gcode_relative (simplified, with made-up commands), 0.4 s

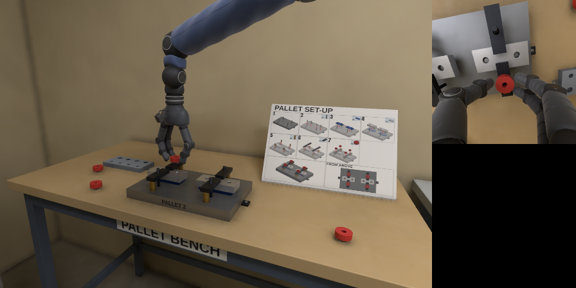R 659 -320 961, 0 1 -100, 51 86 0, 40, tips 0 -32 177, 15 31 178, -15 30 178. Base. Camera -187 -543 1239, 96 10 -26, 10 -99 1

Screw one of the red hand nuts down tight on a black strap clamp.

G91 G1 X1.1 Y0.1 Z-0.3 A-0.3 B-0.3 C41.5 S40.1
